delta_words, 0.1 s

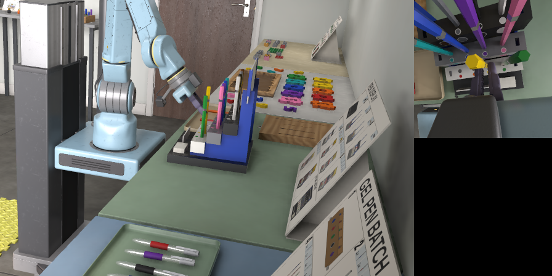R 23 365 1343, 67 73 -11, -16 -1 -99, 8. Base. Camera 494, 3 31 95, 100 -9 0

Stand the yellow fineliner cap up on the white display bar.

R down 5 tipaway 0 close 8 B500500500
